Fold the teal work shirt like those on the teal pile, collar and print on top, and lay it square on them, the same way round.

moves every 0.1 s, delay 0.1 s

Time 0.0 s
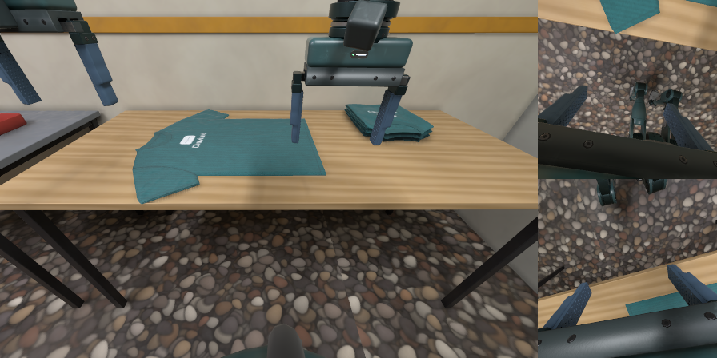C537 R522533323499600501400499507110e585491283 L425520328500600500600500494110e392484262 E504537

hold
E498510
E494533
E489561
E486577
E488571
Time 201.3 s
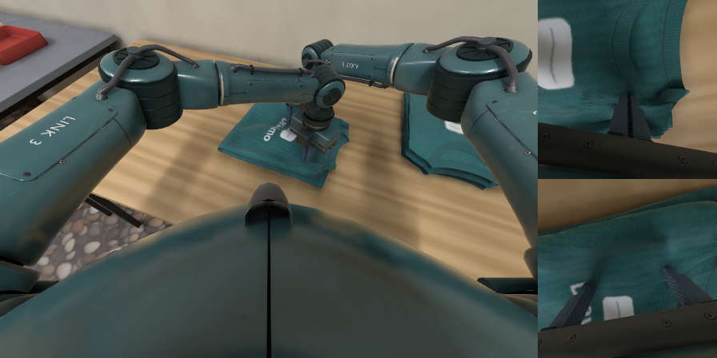C557 R525615377500600500590500456100e564539316 L524612342501600500570499428003e455541315 E500557

L504504499
L504503499
L504502497
L504502497
L505501496
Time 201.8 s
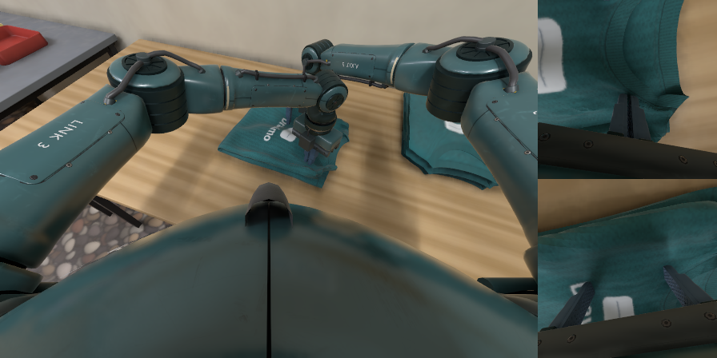C557 R525615377500600500590500456100e564539316 L526614341501600500570499428003e457542315 E500557

L504501496
L504501495
L503501495
L504500495
L504500496e505496500
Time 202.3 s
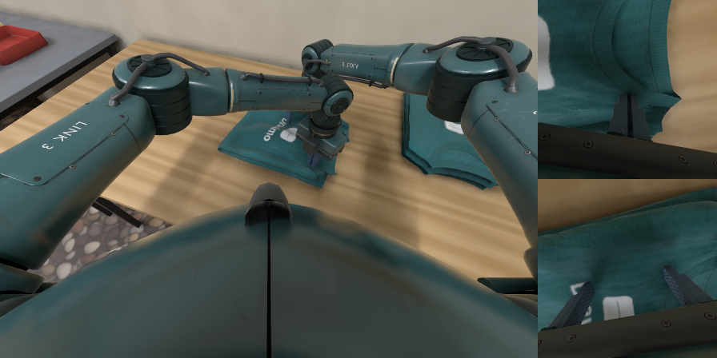C557 R525615377500600500590500456100e564539316 L528614338501600500570499428003e458543314 E500557

L504501496
R500503500 L503501495
L503500495
L504500496
L504500496
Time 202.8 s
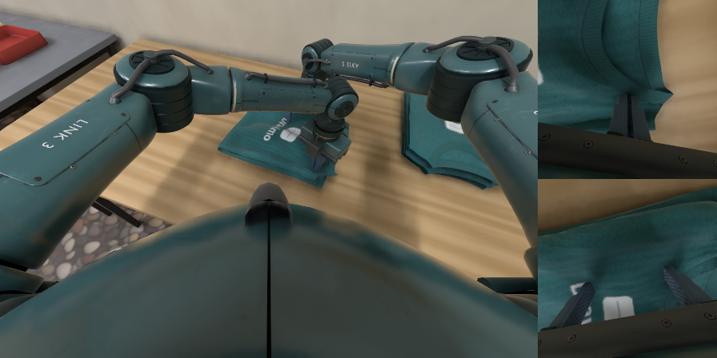C557 R525615377500600500590500456100e564539317 L530614336501600500570499428003e460542314 E500557

L504501496
L503501495
L504501495
L504501496
L504501496
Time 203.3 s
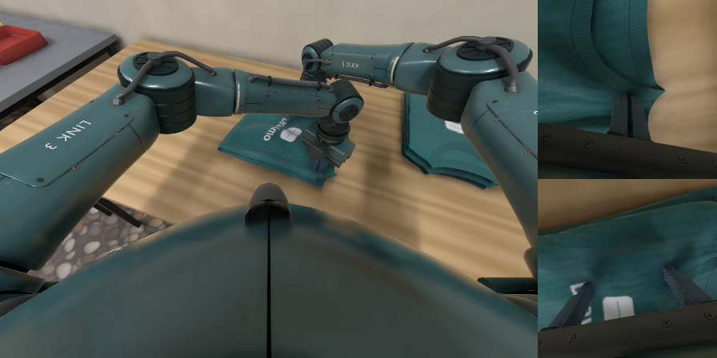C557 R525615377500600500590500456100e564539317 L531614334501600500570499428003e461542314 E500557

L504501495
L504500495
L504500495
L503501496
L503501496
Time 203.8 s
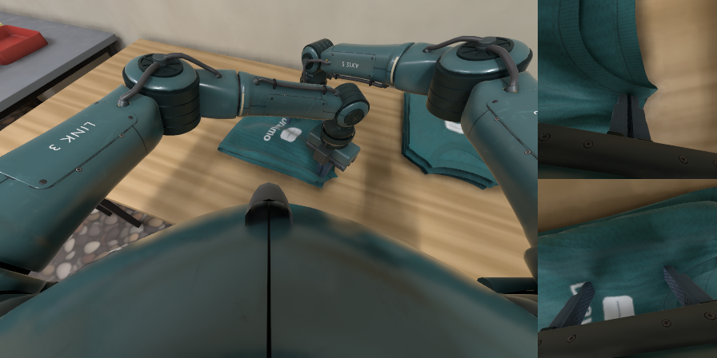C557 R525615377500600500590500456100e564539317 L534614331501600500570499428003e462542313 E500557

L503501496
L503500497
hold
hold
hold
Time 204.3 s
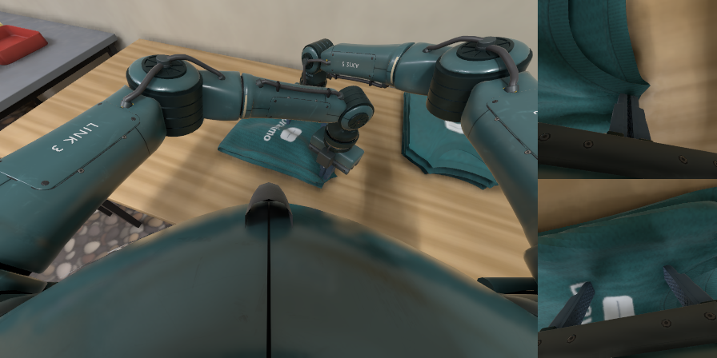C557 R525615377500600500590500456100e564539317 L535614329501600500570499428003e463542313 E500557

L500501500
L502501498500501501500
L503501496
L504501496
L503501496
L504501496
L504501495
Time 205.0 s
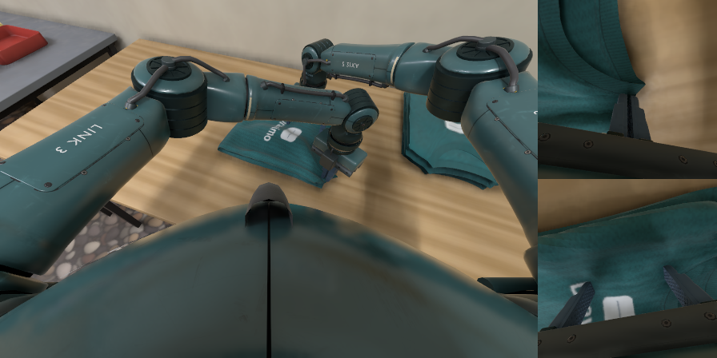C557 R525615377500600500590500456100e564539317 L536615328500600500569500428003e465542312 E500557

L504500496
L504499496
L504499496
L504499496
L503498496
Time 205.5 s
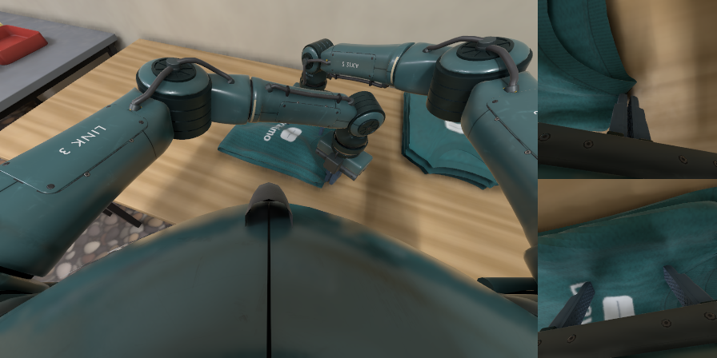C557 R525615377500600500590500456100e564539317 L538614325500600500569500428003e466542312 E500557

L503497497
L502496497
L501495498
L500495500
L499495501
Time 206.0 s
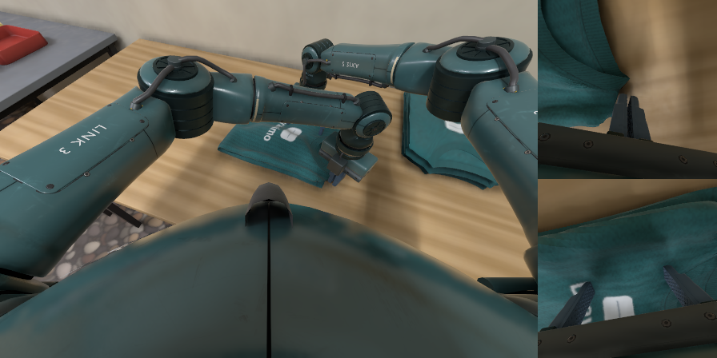C557 R525615377500600500590500456100e564539317 L540613323500600500569500428003e467542312 E500557

L498494500
L498494500
L498495501
L499495501
L499494500
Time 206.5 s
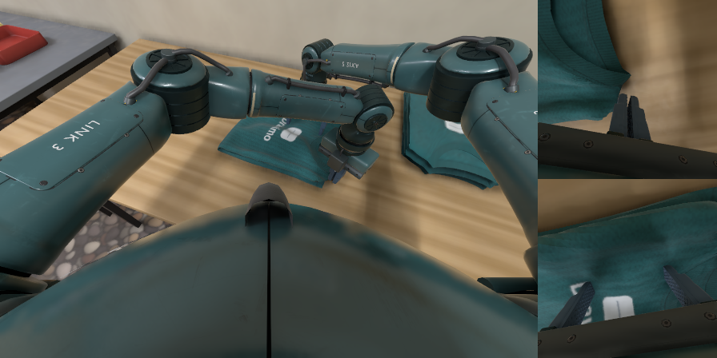C557 R525615377500600500590500456100e564539317 L539610323500600500569500428003e466540312 E500557

L499494500
L498495501
L498495501
L498495501500499500500e499493501
L498495501
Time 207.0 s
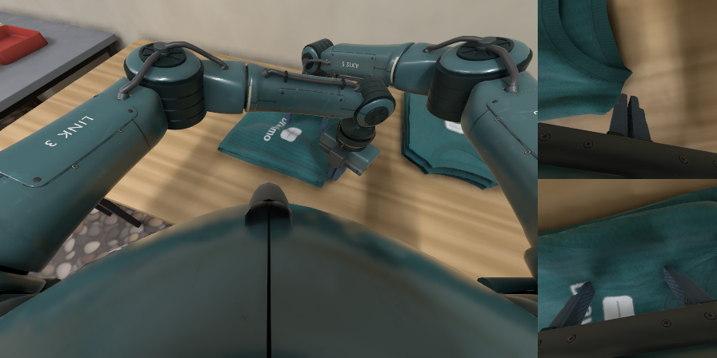C557 R525615377500600500590500456100e564539317 L538607324500600500569500428003e465538313 E500557

L498495501500498500500
L498495501500498500500
L498495502500497500500
L498495502500497500500
L497495502500496500500
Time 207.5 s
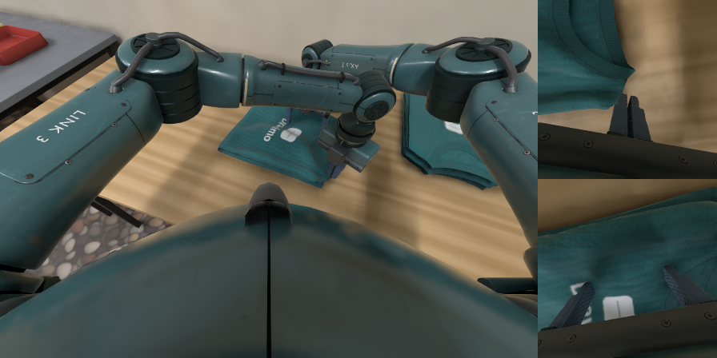C557 R525615377500600500590500456100e564539317 L537604324500600500572500430003e464536313 E500557

L497495502500497500500
L497495502500497500500
L497495502500497500500
L497496502500496500500
L497496502500496500500
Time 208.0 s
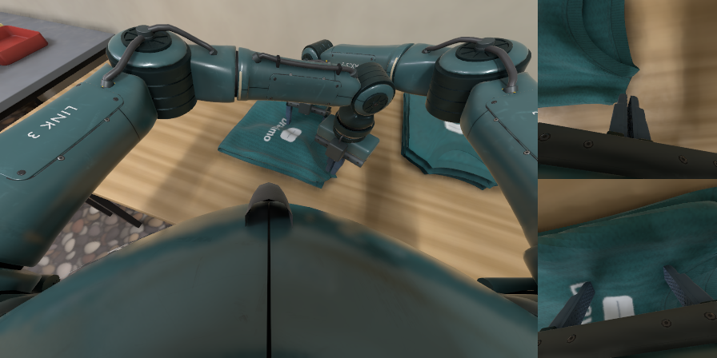C557 R525615377500600500590500456100e564539317 L535601325500600500576500435003e462535314 E500557

L497496502500497500500
L497496503500498500500
L498498502500498500500
L499499501
hold
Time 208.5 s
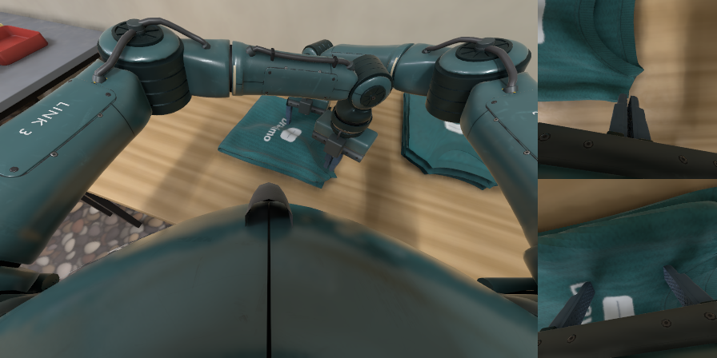C557 R525615377500600500590500456100e564539316 L534599326500600500579500439003e460534314 E500557

hold
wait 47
L490498503500502500506
L479495505499505500514
L467491507499507500500
L460490508500509500510e462491506
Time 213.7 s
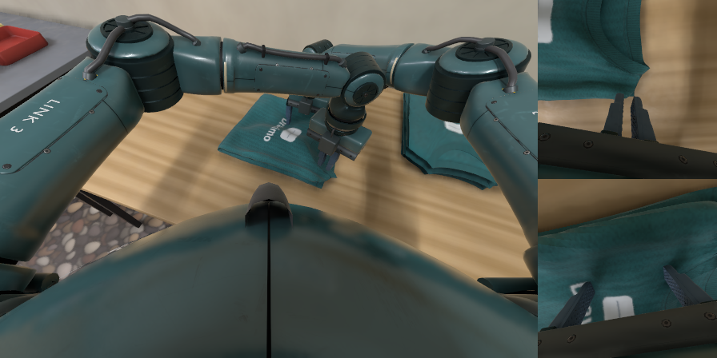C557 R525615377500600500590500456100e564539317 L530598327500600500577500436017e456533315 E500557

L455489509500510500500e457488504
L454490509499510501509
L455492509499510501500
L456494509499510500508
L455495509500510500500
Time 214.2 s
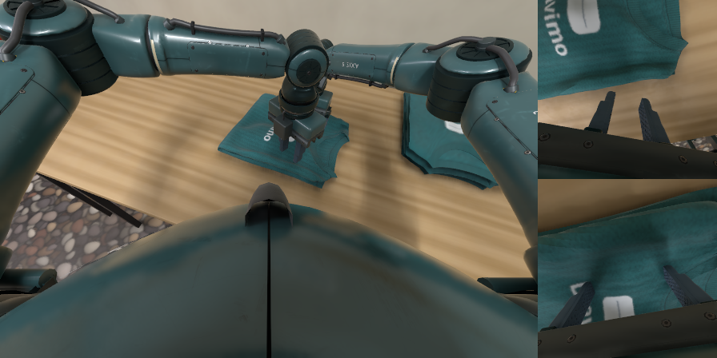C557 R525615377500600500590500456100e564539316 L508593331500600500565500424035e434529317 E500557

L455496508500511500505
L455498508500513501500e462495490
L455499508499515501505
L455499509499515500500
L455499508500515500506
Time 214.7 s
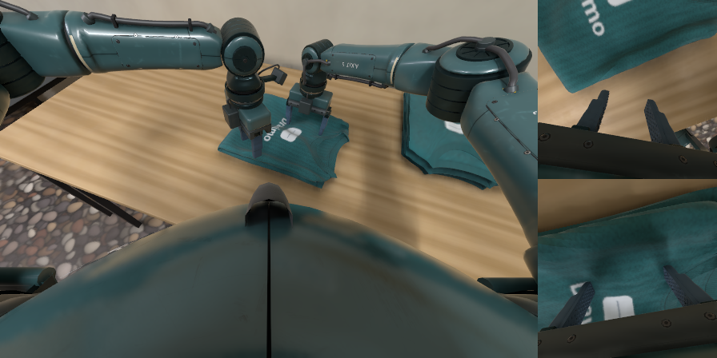C557 R525615377500600500590500456100e564539316 L484591335500600500547500412053e413527312 E500557

L454499508500515500500
L454499508500515500505
L454499508500515500500e468498479
L455499508500515500504
L460499507500513501500
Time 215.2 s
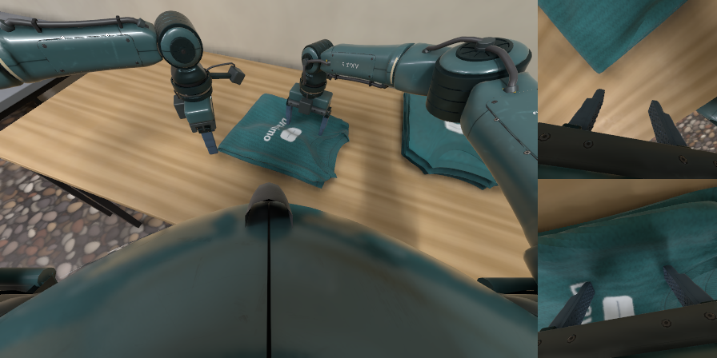C557 R525615377500600500590500456099e564539316 L460590339500600500521500402064e395528302 E500557

L466500506499511501500
L474501504500509500500
L481500503500506500500
L490500502500503500500
L497500502500501500503
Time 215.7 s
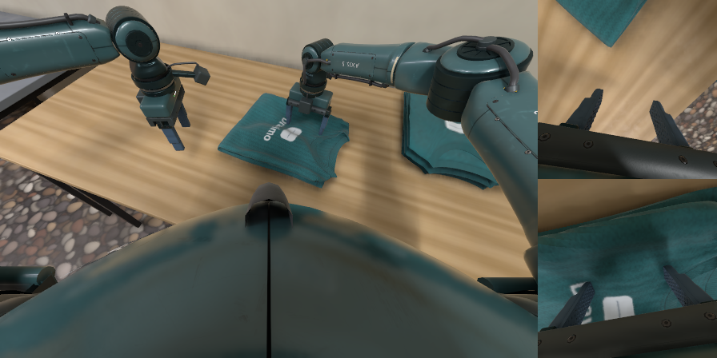C557 R525615377500600500590500456100e565539317 L444590342500600500503500400068e385528295 E500557

hold
hold
hold
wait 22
R500503499500501500500
R501503497500504500500
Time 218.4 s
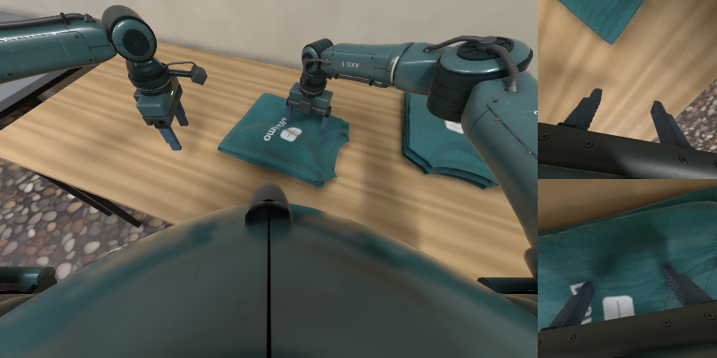C557 R525615377500600500590500456100e564539317 L443590342500600500502500400071e385528294 E500557

R502503495500507500500
R503503494499509500500
R504503493499510500500
R504503492499511499500
R505503491500511499500
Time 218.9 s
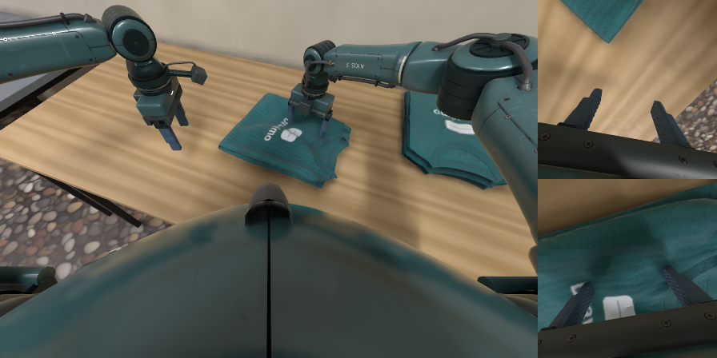C557 R526615374499600500583501444100e568538316 L443590342500600500502500400071e385528294 E500557

R505503491500511499500
R505503491499511500500
R505503491499511500500
R504504491499511499500
R505503490500511499500
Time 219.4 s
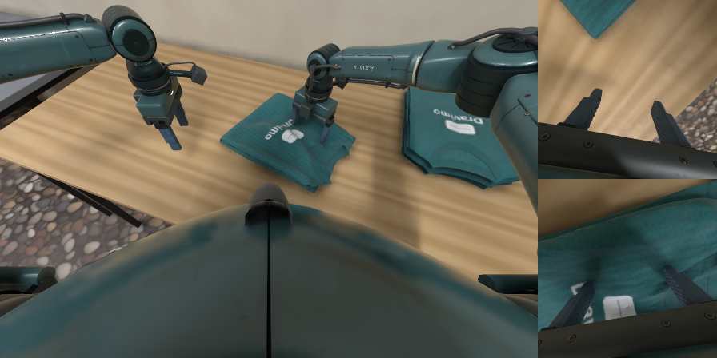C557 R528615370499600500571501430100e573536315 L443590342500600500502500400071e385528294 E500557

R505503490499511499500
R505503490499511500500
R505503490499511500500
R505503489499511500500
R506503489499511499500
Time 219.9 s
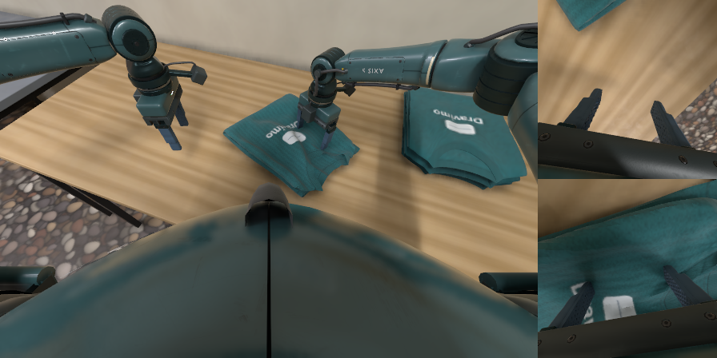C557 R530615366499600500557501418100e577534314 L443590342500600500502500400071e385528294 E500557

R506503490499511499500
R506503489499511499500
R506503489499511500500
R506503488500511500500
R506503488499511500500
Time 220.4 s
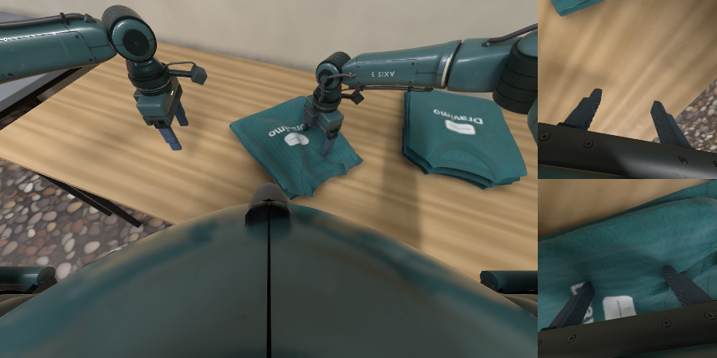C557 R532615360499600501539501408100e583532312 L443590342500600500502500400071e385528294 E500557

R505503488499511499500
R505503488499511499500
R506503488499511499500
R506503487499511500500
R505503487499511500500
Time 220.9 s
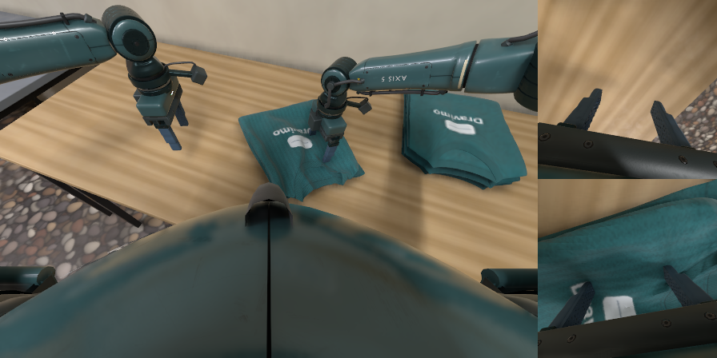C557 R534615356500600501523501403100e586530310 L443590342500600500502500400071e385528294 E500557

R505503487499511500500
R505503487499511499500
R505503486499511499500
R504503485499511500500
R504503484499511500500
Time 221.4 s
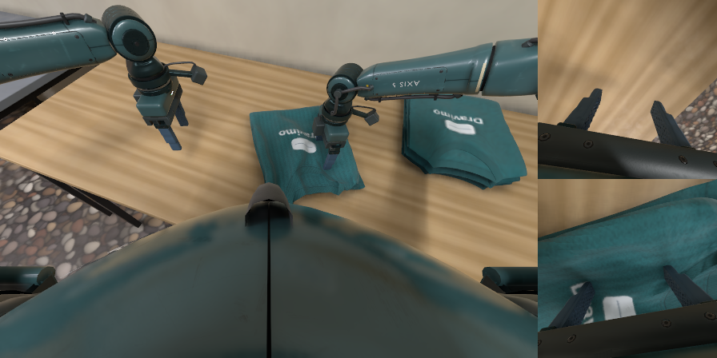C557 R536615349500600501504501400100e590529308 L443590342500600500502500400071e385528294 E500557

R504503484499511500500
R504503484499511500500
R504503483499511500500
R503503482499511499500
R503503482499511499500
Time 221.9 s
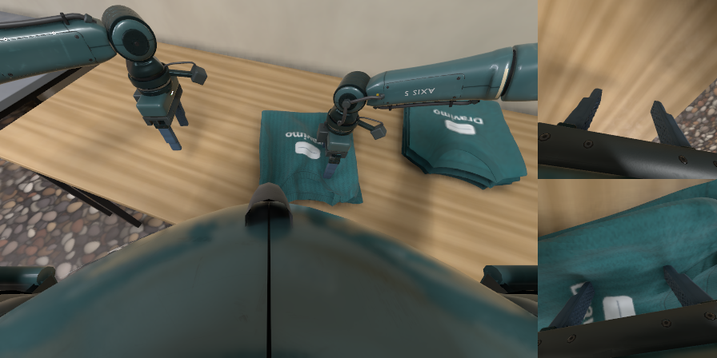C557 R538615342499600501486501401100e595528306 L443590342500600500502500400071e385528294 E500557

R503503481499511500500
R502503484499509500500
R501503490
R501503495
hold
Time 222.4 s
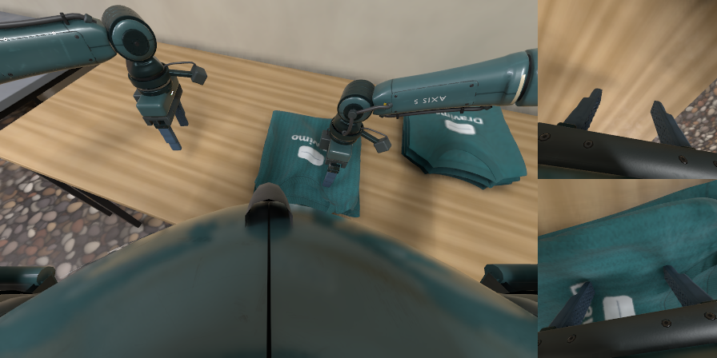C557 R538615336500600501472501404100e598527304 L443590342500600500502500400071e385528294 E500557

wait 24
B499501500
B498501499
B496502498
B495503498
B494503498
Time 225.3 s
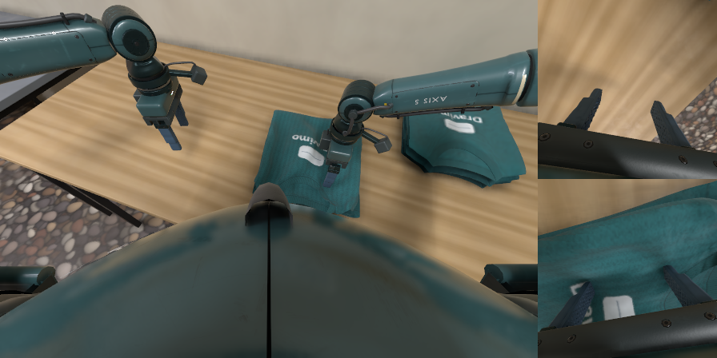C557 R538615335500600500472500404100e598527303 L443590342500600500502500400071e385528294 E500557

B494504497
B493504497
B491505496
B490506496
B489506495
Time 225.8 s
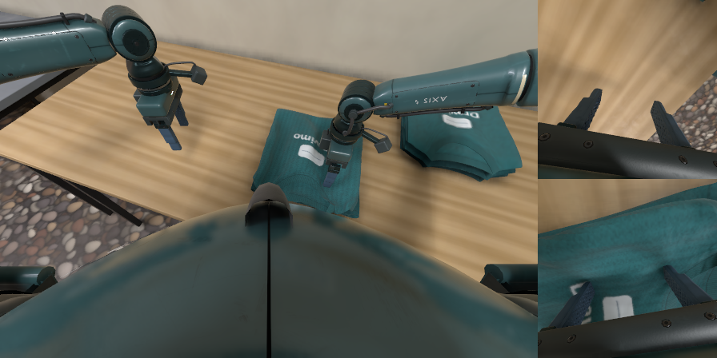C557 R539615335500600500472500404100e598527304 L443590342500600500502500400071e385528295 E500557

B489506495
B488507495
B488508495
B487508495
B486508494
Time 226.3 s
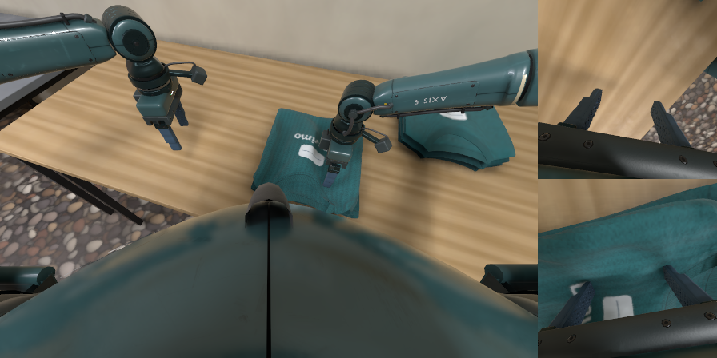C557 R539615335500600500472500404100e598527304 L443590342500600500502500400071e385528295 E500557

B486508494
B486509494
B485509494
B485509493
B484509493
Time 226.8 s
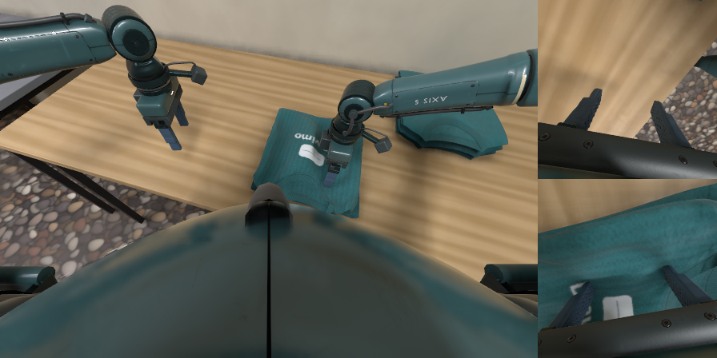C557 R539615335500600500472500404100e598527304 L443590342500600500502500400071e385528295 E500557

B485509493
B485509494
B485509494
B485509494
B485508493
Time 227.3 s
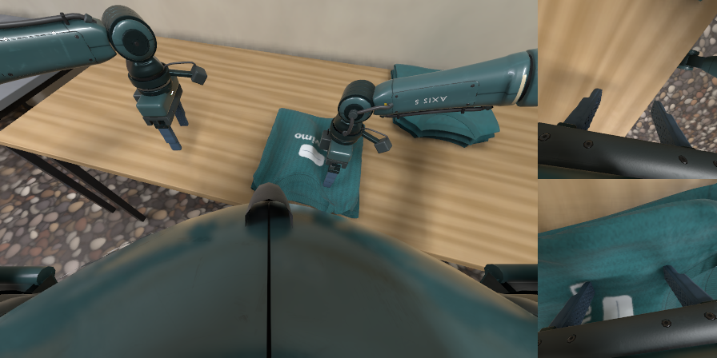C557 R539615335500600500472500404100e598527304 L443590342500600500502500400071e385528295 E500557

B486508494
B486508494
B486508494
B487508494
B488507495
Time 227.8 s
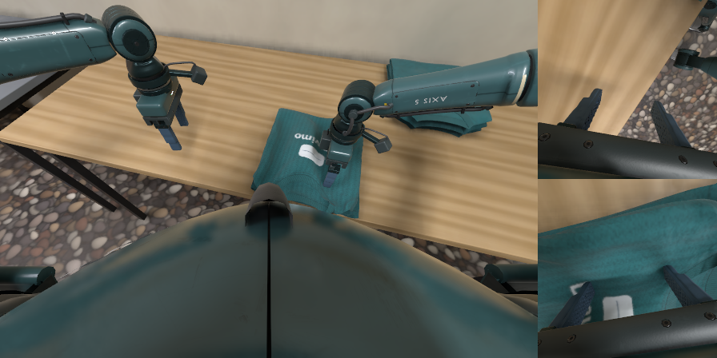C557 R539615335500600501472500404100e598527303 L443590342500600500502500400071e385528294 E500557

B489507496
B489506496
B490506496
B491505496
B492505496
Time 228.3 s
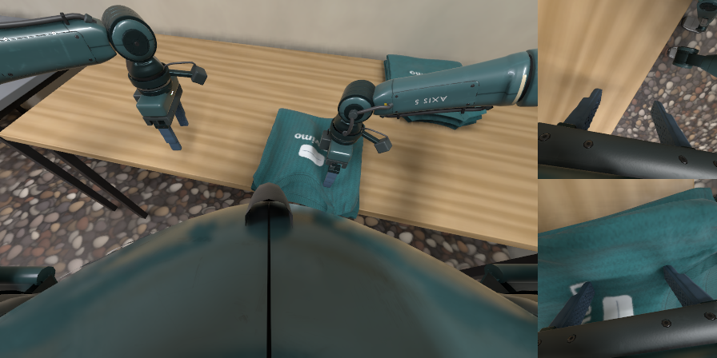C557 R539615335500600500472500404100e598527303 L443590342500600500502500400071e385528294 E500557

B493504497
B494503497
B495503498
B496503498
B497502499
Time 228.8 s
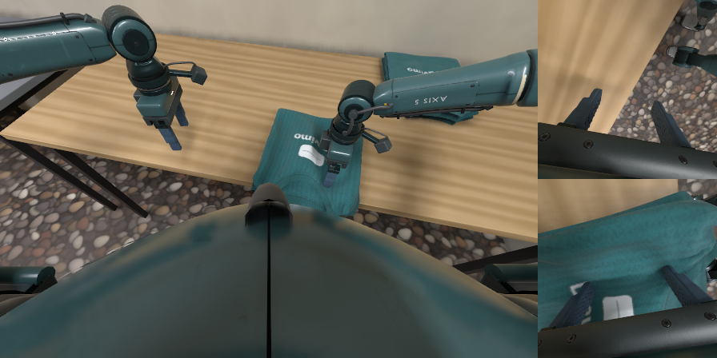C557 R539615335500600500472500404100e598527304 L443590342500600500502500400071e385528294 E500557

hold
hold
hold
hold
R500500500500500500500
hold
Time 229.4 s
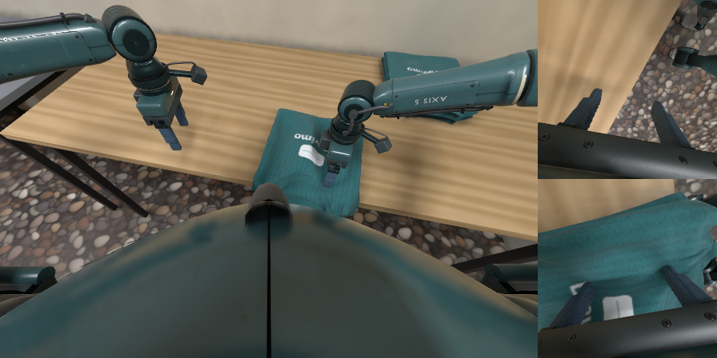C557 R539615335500600500472500404100e598527303 L443590342500600500502500400071e385528294 E500557

hold
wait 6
R500502499
R500502497500499500500
R499502496500498500500
R499502495500498500500
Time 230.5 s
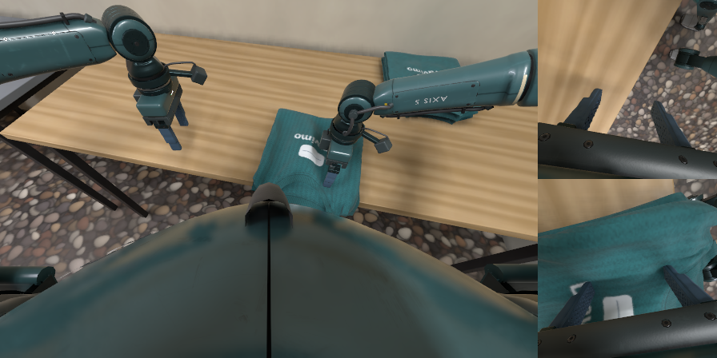C557 R539615335500600501473501404100e598527303 L443590342500600500502500400071e385528294 E500557

R499503495499497500500
R499503495
R499502495499498500500
R499502495500498500500
R500503496
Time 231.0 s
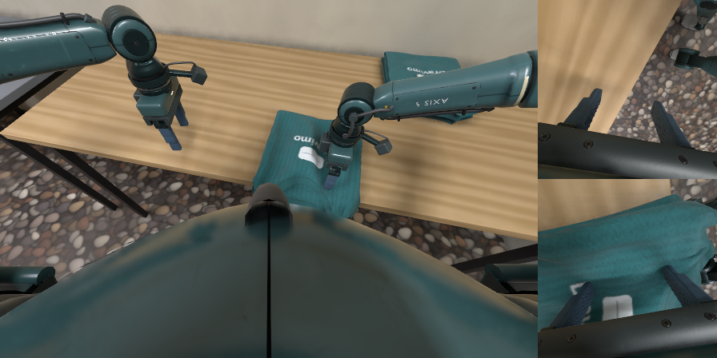C557 R538615333500600501476501403100e598527303 L443590342500600500502500400071e385528294 E500557

R500503497
hold
R500503498499499500500
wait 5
R500496498
R500489498
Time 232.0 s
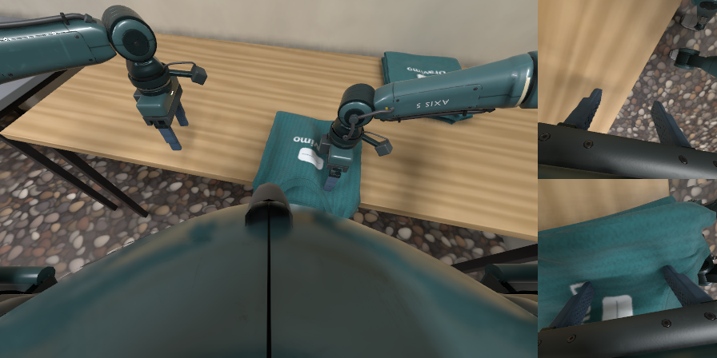C557 R538615333500600501477501403100e599527303 L443590342500600500502500400071e385528294 E500557

R501481499
R502476500500500500497
R503475500501499500500
R504476500502498499497
R506477501503497499500
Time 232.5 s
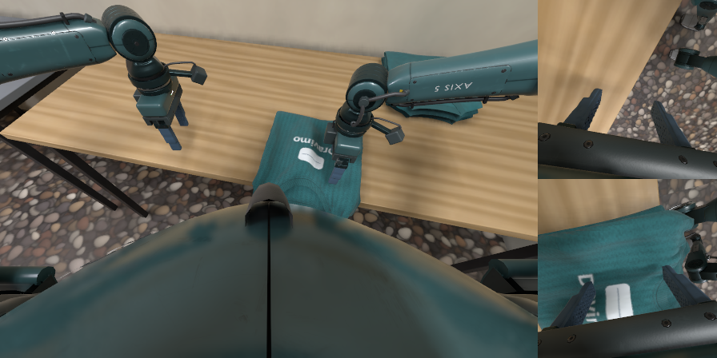C557 R539604332500600501479501402093e601522301 L443590342500600500502500400071e385528294 E500557

R509478501503496499496
R513479501503495499500
R517480501504495499495
R519481501504495499500e514489483
R521482500504495498497e516491481
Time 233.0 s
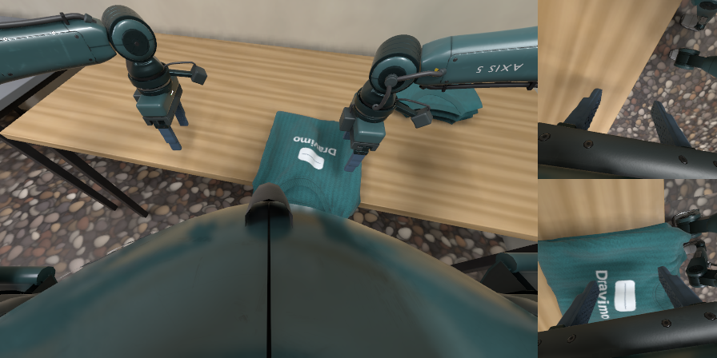C557 R545593333502600508486508401084e607517295 L443590342500600500502500400071e385528294 E500557

R521484500503496498500e515495482
R519487501503497499500
R515491501502498499500
R511494501502498499500
hold
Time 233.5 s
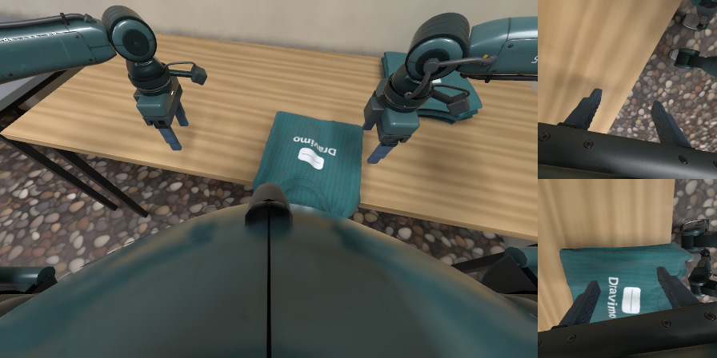C557 R555586333503599513492514401082e614515286 L443590342500600500502500400071e385528294 E500557

R502499500
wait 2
B499500499
B492501495
B479502486
B464503475
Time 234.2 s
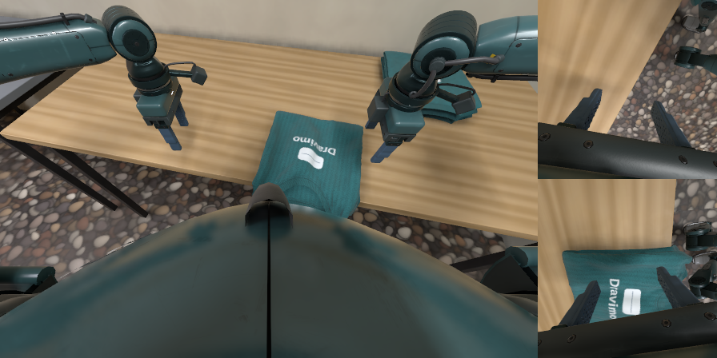C557 R556586333503599514493514401082e615515284 L443590342500600499502499400071e385528294 E500557

B451504467
B442505461
B438506459
B440507459
B445506463
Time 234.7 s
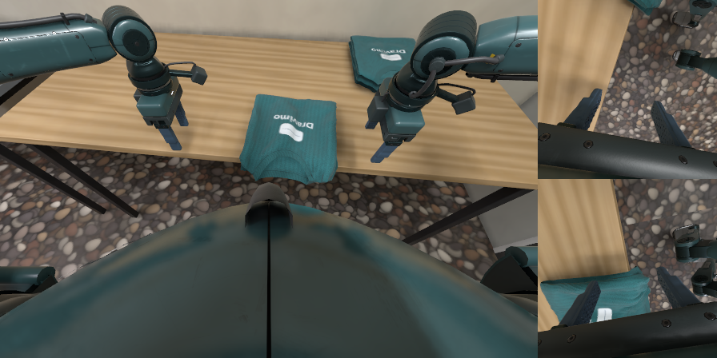C557 R556586333503599514493514401082e615515284 L443590342500600500502500400071e385528294 E500557

B455505469
B468503478
B484501488
hold
hold
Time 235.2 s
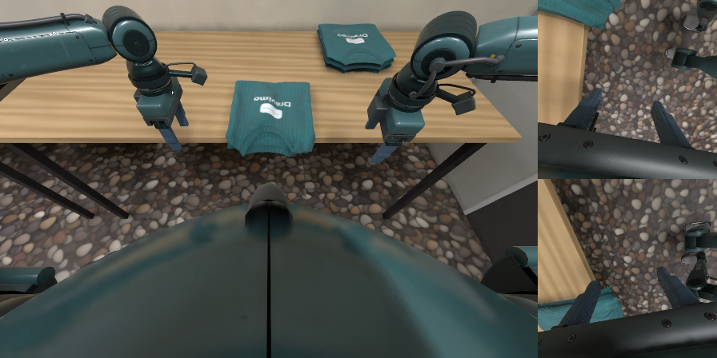C557 R556585333503599515493515401082e615515285 L443590342500600500502500400071e385528295 E500557

hold
hold
hold
hold
hold
R498500500500499501500
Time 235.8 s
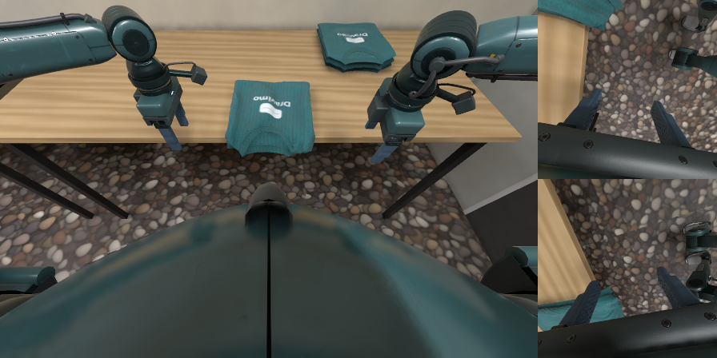C557 R556586333503599514493514401082e615515284 L443590342500600500502500400071e385528294 E500557

R494502499499497503500
R487504497499495505500
R481506496499493507500e498501503
R474506494498490510500e497501504
R468506493498488513500e498503504
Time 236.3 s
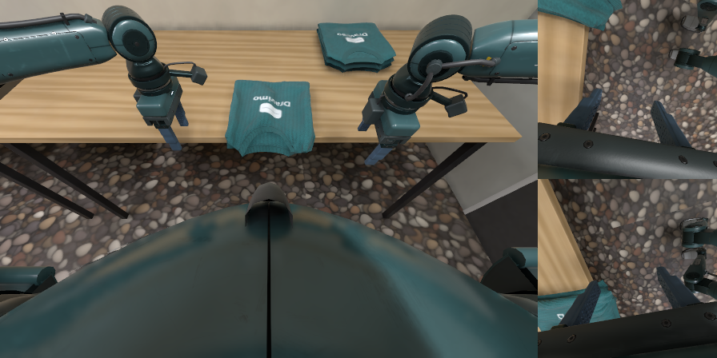C557 R551587332496599513499513401082e615516285 L443590342500600500502500400071e385528294 E500557

R462506492498487516500e497506506
R457504490499486519500e497506506
R453502489500485521500e497507506
R450498489502485523500e497508506
R447494490504486526500e496509507
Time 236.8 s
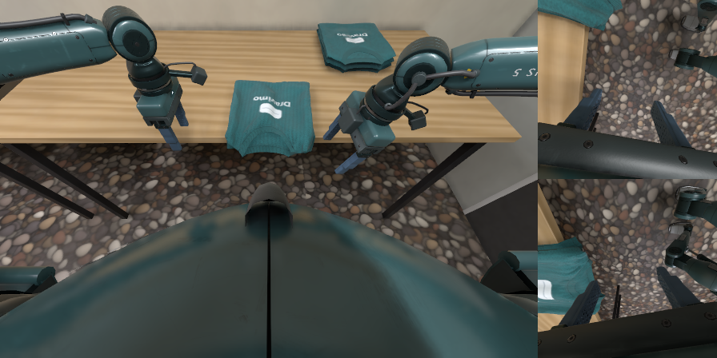C557 R528589327461592505521515403082e612519289 L443590342500600500502500400071e385528294 E500557

R447489492506488527500e496510507
R448484494507491528500e495511508
R451480498509493528500e495513508
R455477503512497528500e494514508
R461477508513502527500e495515507
